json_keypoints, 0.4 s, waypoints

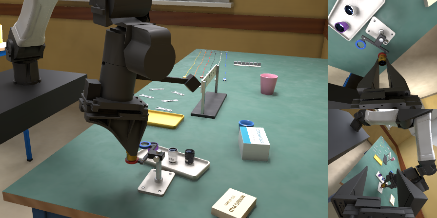R 279 -73 236, 2 99 -16, 72 10 69, 75. L 462 69 85, -13 -12 -98, 66 -75 0, 19. Camera 682 -430 360, -29 89 -35, 95 32 2
{"right": {"points": [275.9, -191.0, 255.8, 244.8, -77.2, 203.4, 312.8, -68.0, 269.1]}, "left": {"points": [478.2, 83.5, 203.2, 475.3, 54.8, 85.2, 449.7, 84.1, 85.1]}}

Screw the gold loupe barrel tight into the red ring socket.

{"right": {"points": [275.8, -190.8, 255.7, 244.5, -77.1, 203.3, 312.6, -67.8, 269.0]}, "left": {"points": [478.7, 83.3, 202.8, 479.1, 50.6, 84.7, 446.4, 88.2, 84.7]}}
